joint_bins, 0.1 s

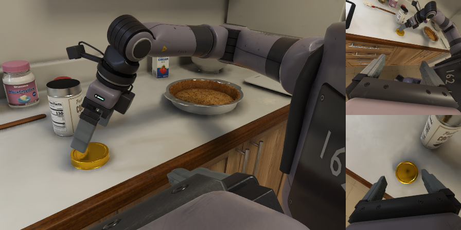R joints 84 69 -77 120 -109 83 55, 459 -321 991, 42 -4 -90, -8 -100 1, 94. L joints 58 28 -25 140 -95 89 39, 309 44 1141, 23 -81 -54, -85 -44 30, 94. Torso joints 369. Camera 267 135 1261, 6 -90 -44, -100 -8 4

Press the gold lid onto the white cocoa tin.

124 128 126 124 125 123 125 255 128 128 128 128 128 128 128 255 128
